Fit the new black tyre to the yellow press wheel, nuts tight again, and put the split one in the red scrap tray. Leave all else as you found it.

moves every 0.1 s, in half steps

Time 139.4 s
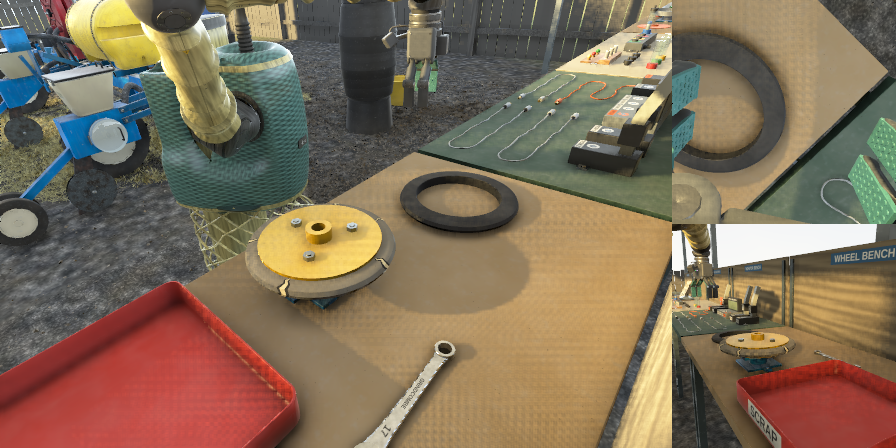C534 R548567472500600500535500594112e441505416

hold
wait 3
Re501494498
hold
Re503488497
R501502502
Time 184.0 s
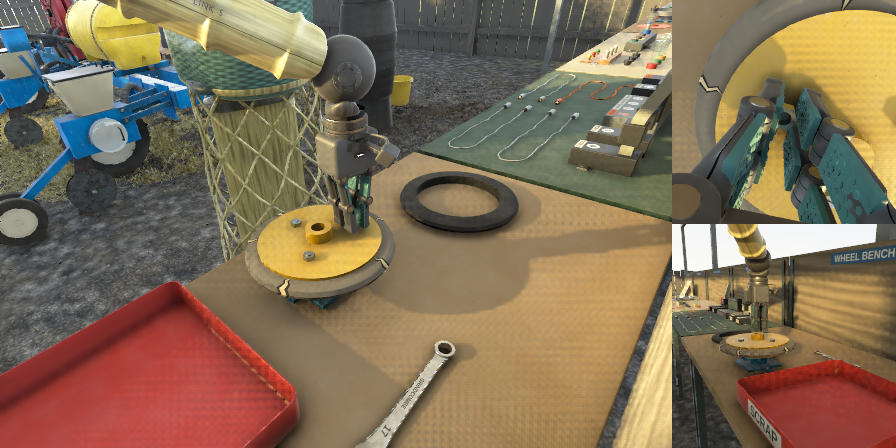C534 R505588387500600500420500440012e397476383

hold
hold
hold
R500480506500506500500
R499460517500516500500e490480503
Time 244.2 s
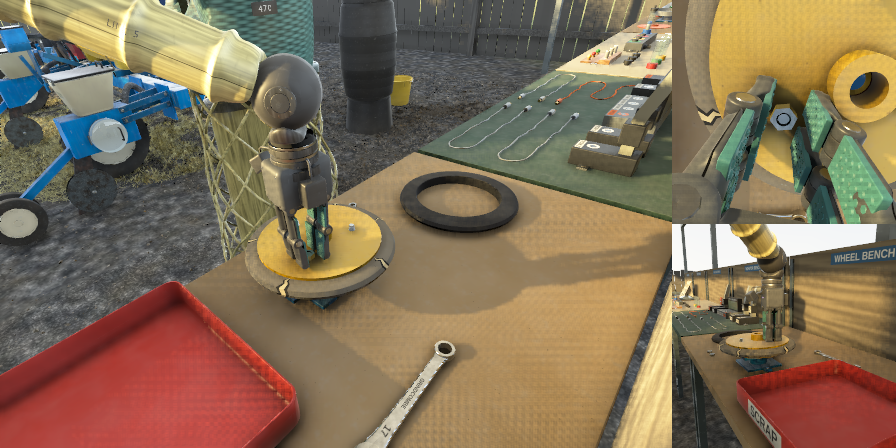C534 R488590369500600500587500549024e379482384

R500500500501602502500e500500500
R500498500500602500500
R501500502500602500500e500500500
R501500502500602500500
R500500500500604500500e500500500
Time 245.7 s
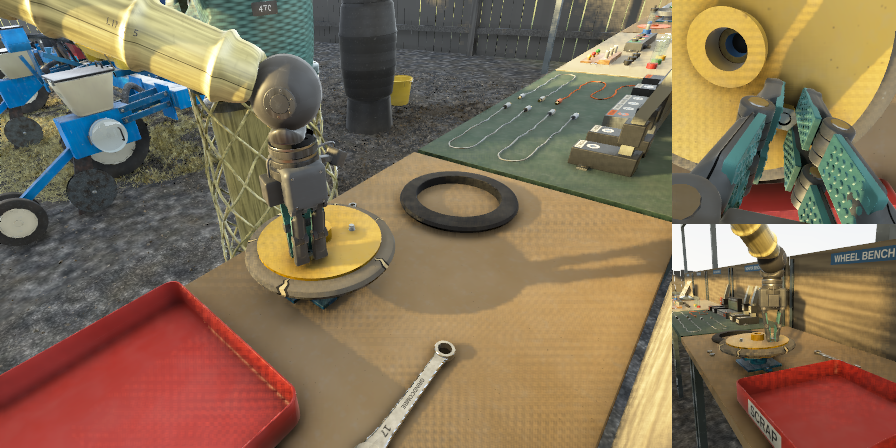C534 R487590369501600500543500410013e380480384

R501498502499462502500e500500500
R501498502500422500500
R501498502500402500500e500502500
R501498502500398500500e500504500
R501498502500398500500e494508500
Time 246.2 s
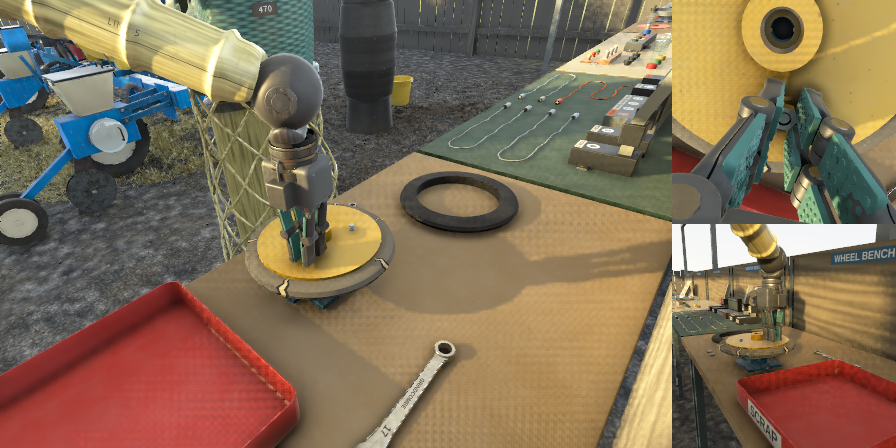C534 R487590369500600500590500456012e380481384

R501498502500398500500
R501498502502398499500e500502500
R501498502500396500500e498502501
R501498502500398500500e500504500
R501498502501398502500e500502500
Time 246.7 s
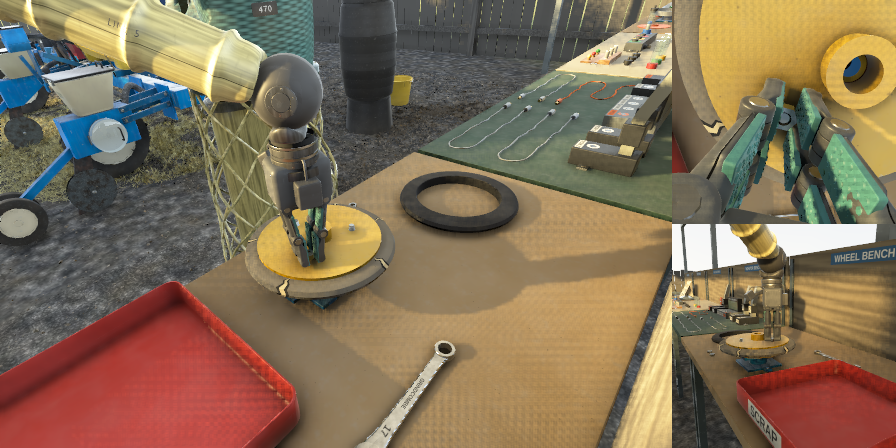C534 R487590369500600500587500549012e379481384

R501498502502398499500
R501498502502398501500e500502500
R501498502501396502500e496508499
R501498502500396500500
R501498502500398500500e500500500
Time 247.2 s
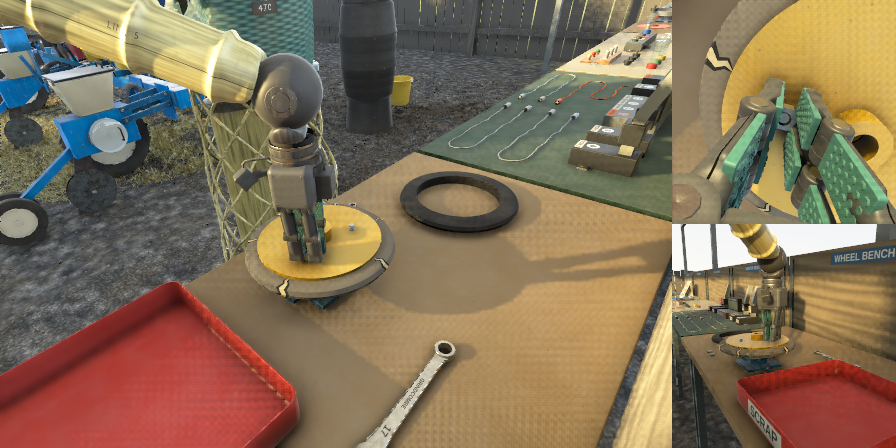C534 R487590369500600500510500600012e379482384

R501498502500398500500
R501498502500398500500e500506500
R501498502500398500500
R501498502500398500500e500502500
R501498502501396502500e500502500
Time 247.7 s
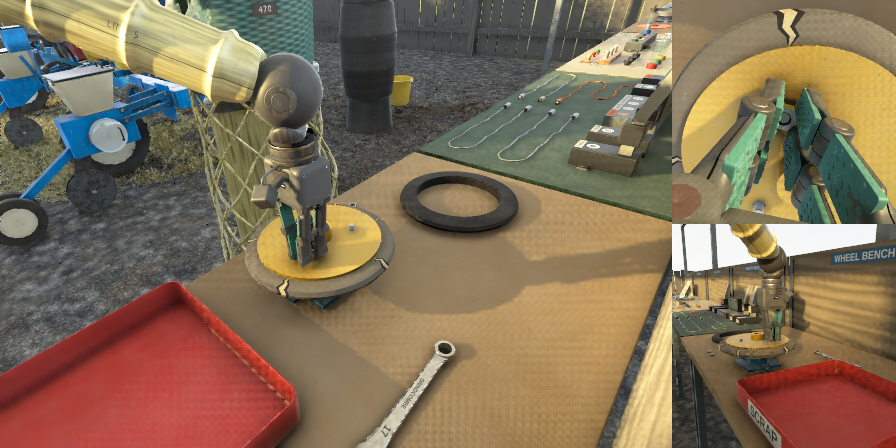C534 R487590369500600500425500566012e379482384

R501498502502396499500e500504500
R501498502500398500500e500502500
R501498502501398502500e502502499
R501498502501398502500
R501498502500398500500e500500500
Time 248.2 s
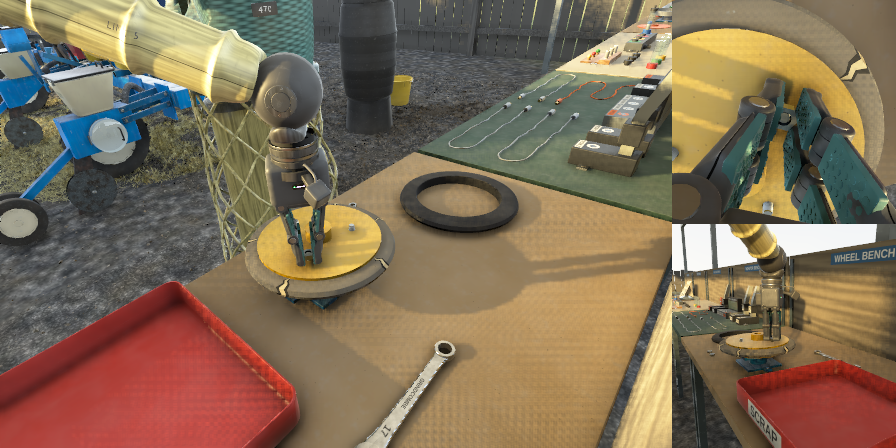C534 R487590369500600500403500476012e379483384

R501498502500396500500e498504501
R501498502501398502500e500504500
R501498502501424502500
R501498502500466500500
R501498502500492500500
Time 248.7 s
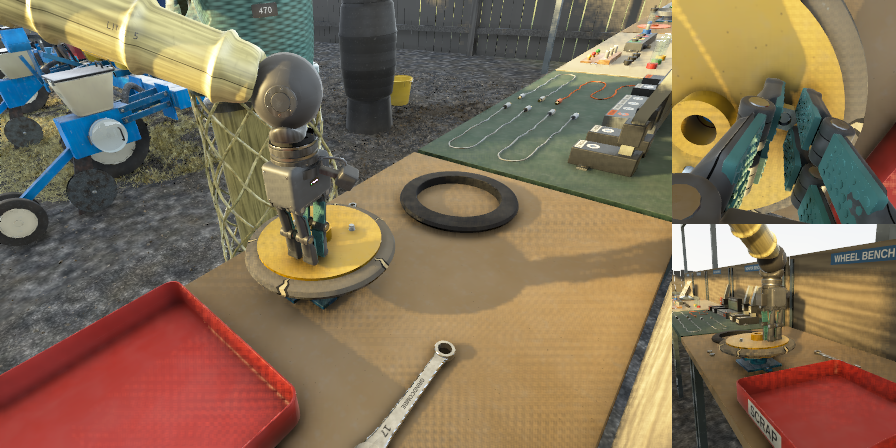C534 R487590369500600500443500418012e378483384

hold
R501498502500500500512
hold
hold
R500500500
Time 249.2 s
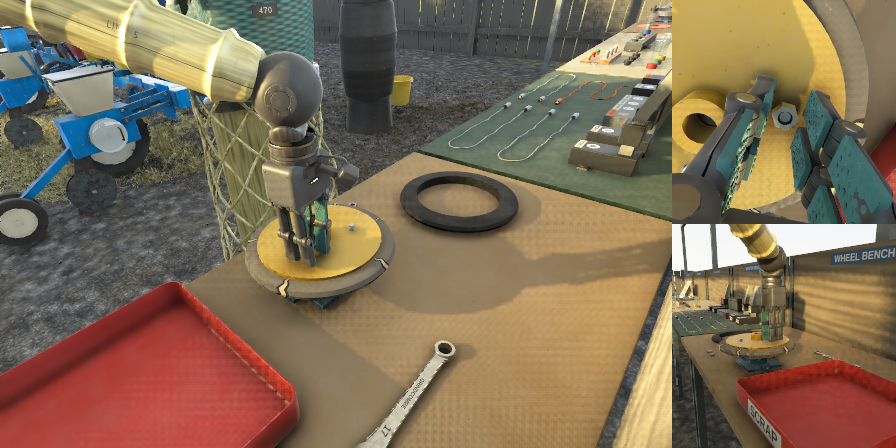C534 R488590369500600500444500417024e378483384

hold
R500500500500526500500e502502499
R500500500500568500500e502500499
R500500500500594500500e502502499
R501500502500602500500e500500500
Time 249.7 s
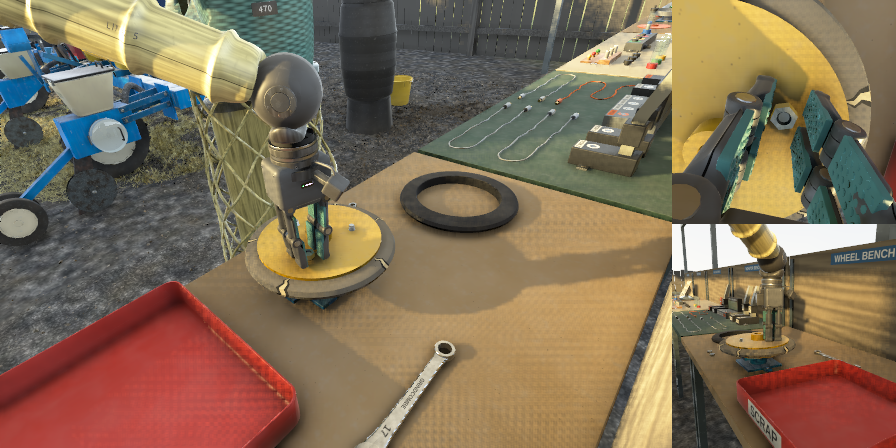C534 R487590369500600500415500447024e378483384

R500498500500604500500e500500500
R500498500500602500500
R500500500500602500500e500500500
R502500501500602500500
R501500502500602500500e500500500
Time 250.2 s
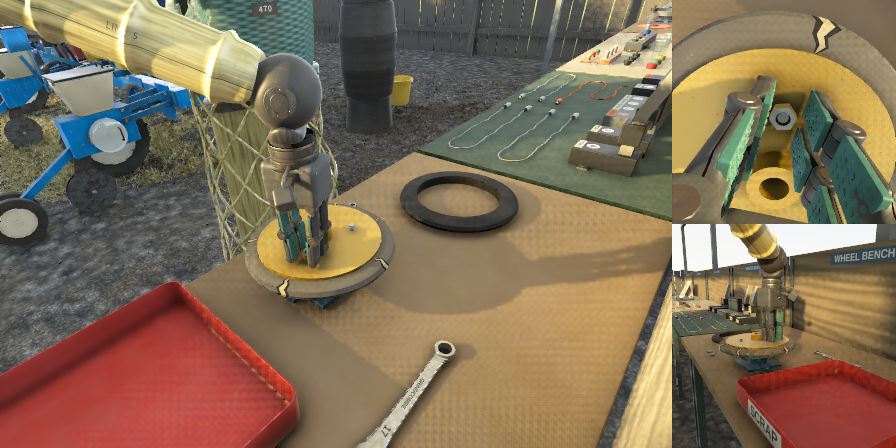C534 R487590369500600500408500540024e378483384

R500498500500602500500e500500500
R501500502501604502500e502504499
R502498499500604500500
R501500502498602501500e500498500
R501498502500602500500
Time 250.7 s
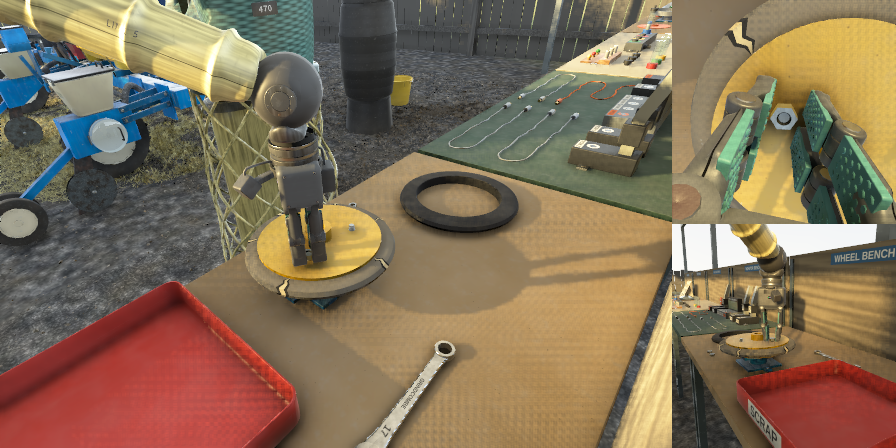C534 R487590369500600500489500599024e379482384

R501500502500602500500e500500500
R500498500500602500500
R500502500500602500500e500500500
R502498499500602500500
R501500502501604502500e500500500
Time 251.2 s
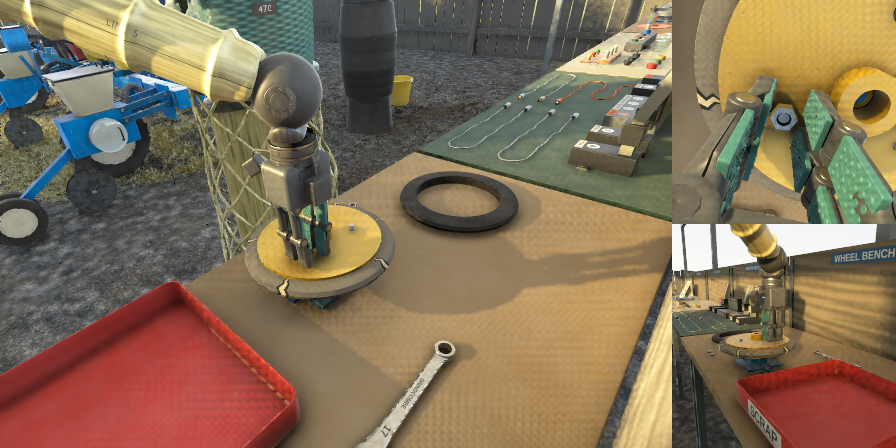C534 R488589369500600500575500566024e379481384

R500498500500604500500
R500502500500602500500e500500500
R500500500500602500500e500500500
R501500502500602500500
R501498502500602500500e500498500
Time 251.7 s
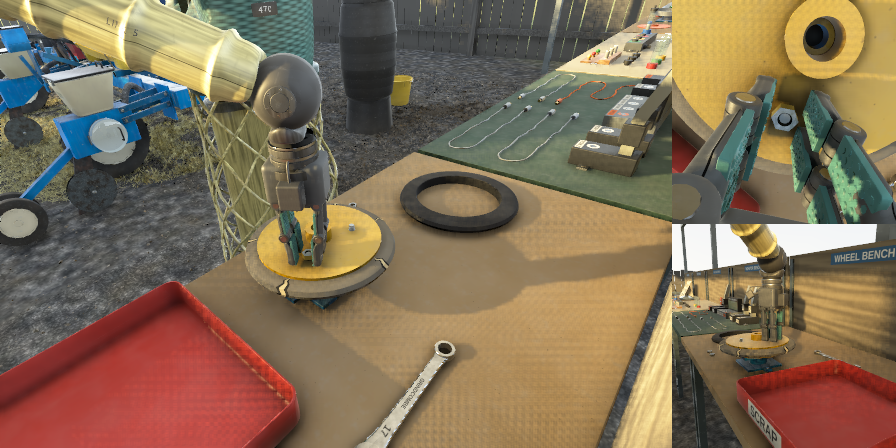C534 R487590369500600500597500476024e379481384

R501498502500602500500
R500500500500602500500e500500500
R500500500500602500500
R500498500500586500500e500500500
R502498499500548500500
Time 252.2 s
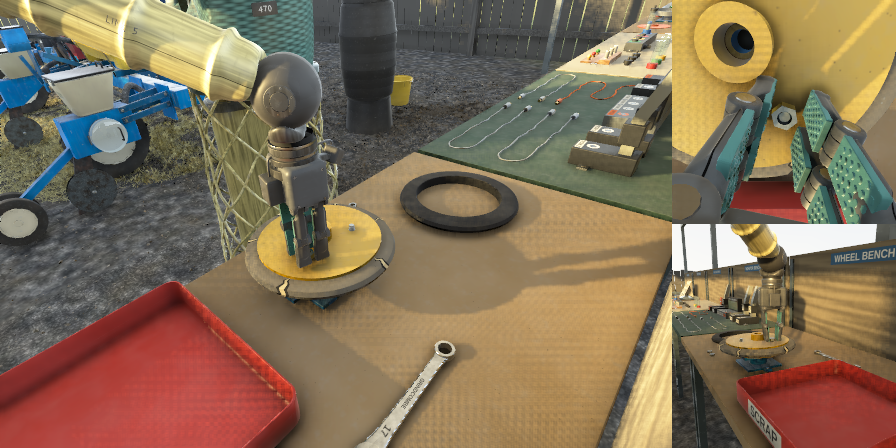C534 R487590369500600500545500411024e379480384

R501500502
hold
R500498500500500500476
hold
hold
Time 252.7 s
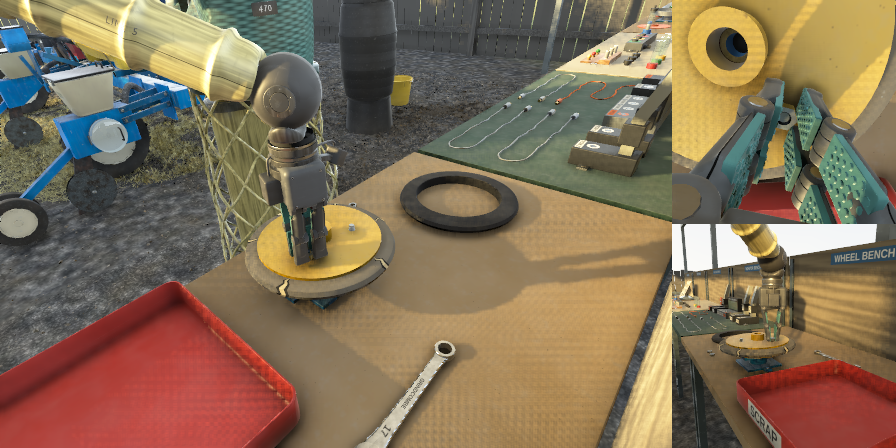C534 R487590369500600500543500410013e379480384

R501500502
R501500502498484501500
R501500502500444500500e500502500
R501500502501410502500e500504500
R501500502500400500500
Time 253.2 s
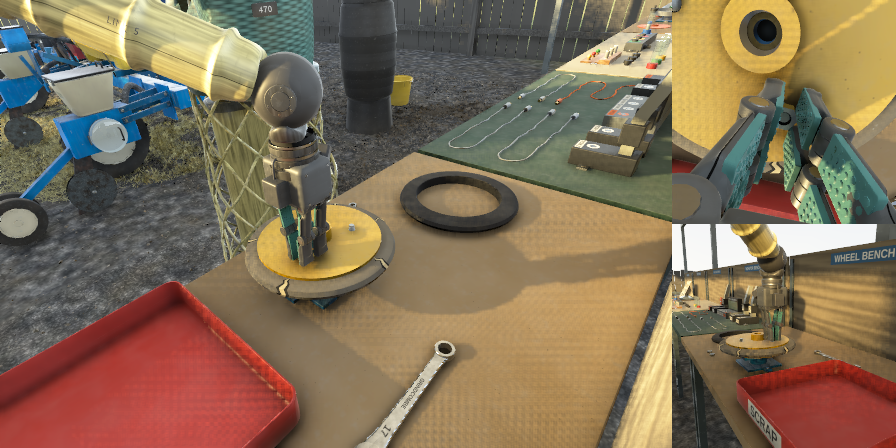C534 R487590369500600500579500439012e380480384

R501500502500398500500e500502500
R501500502500398500500e496508499
R501500502500398500500
R501500502500398500500e500502500
R501500502500396500500e498506501
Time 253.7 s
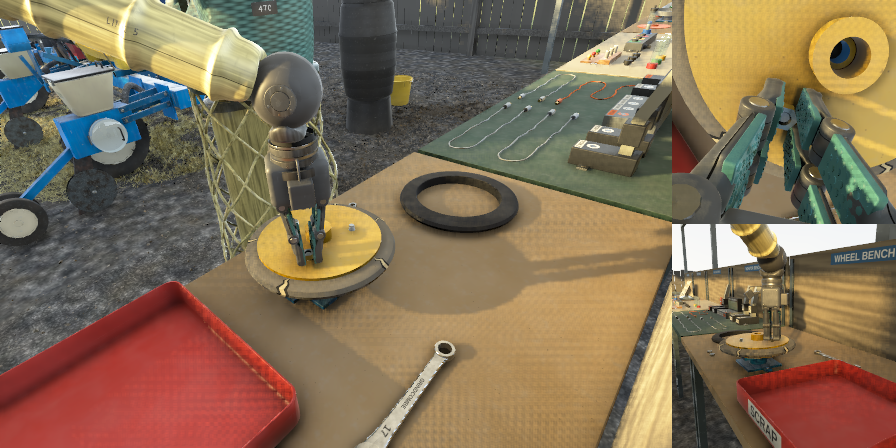C534 R487590369500600500596500529012e379481384

R501500502500396500500e500504500
R501500502500398500500e500502500
R501500502500398500500e500504500
R501500502500398500500e496508499
R501500502500398500500
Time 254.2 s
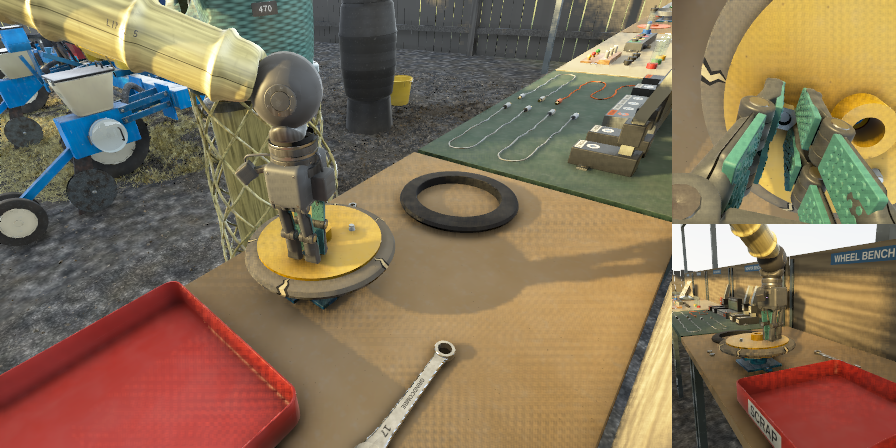C534 R487589369500600500531500595012e379482384

R501500502500398500500e500502500
R501500502500398500500
R501500502500396500500e500504500
R501500502500396500500e500504500
R501500502500398500500e500504500
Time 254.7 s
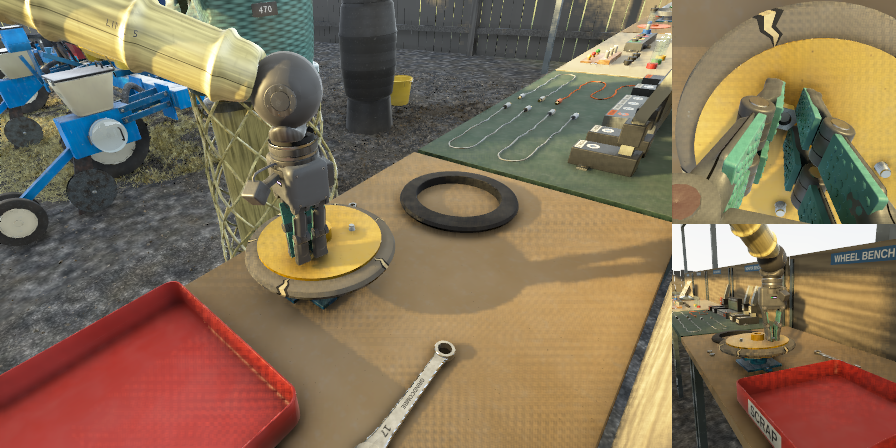C534 R487589369500600500440500580012e379482384

R501500502500398500500e500502500
R501500502500398500500e500504500
R501500502500398500500e500502500
R501500502500398500500e496506499
R501500502500396500500
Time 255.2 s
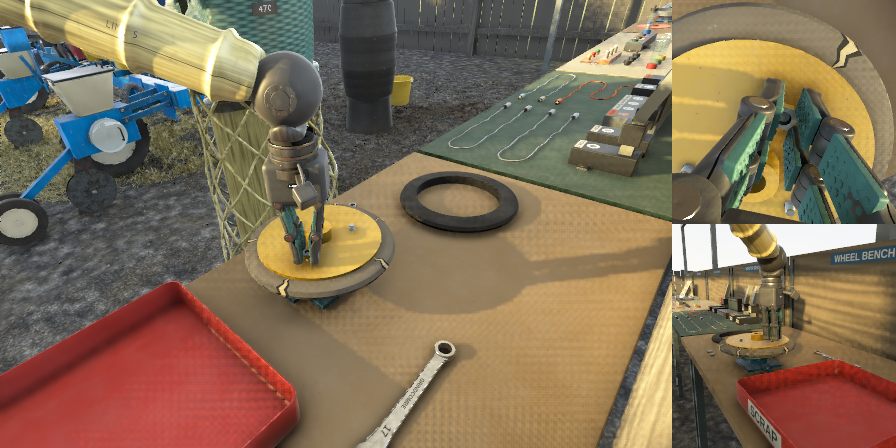C534 R487589369500600500400500497012e378483384

R501500502500396500500e500502500
R501500502500398500500
R501500502501398502500e500504500
R501500502501404502500
R501500502500440500500
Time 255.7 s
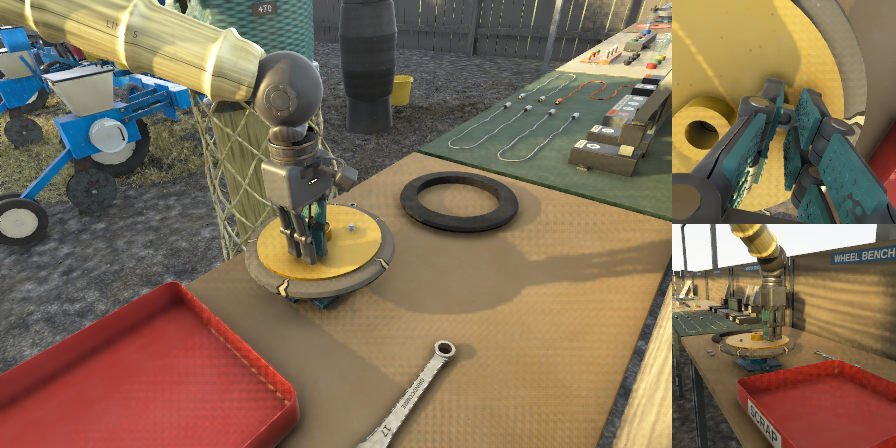C534 R487589369500600500441500420012e378483384

R501500502500478500500
Re498506501
hold
hold
R501500502500502500512
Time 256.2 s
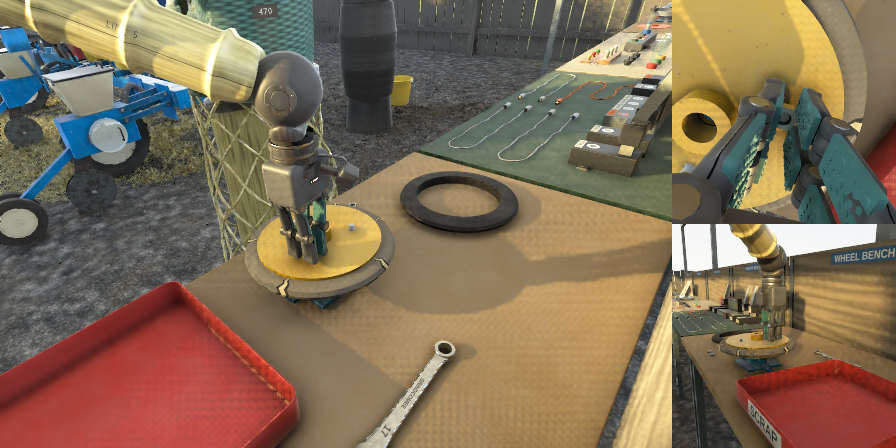C534 R487589369500600500444500417012e378483384

hold
hold
hold
R500498500500506500500
R500498500500542500500
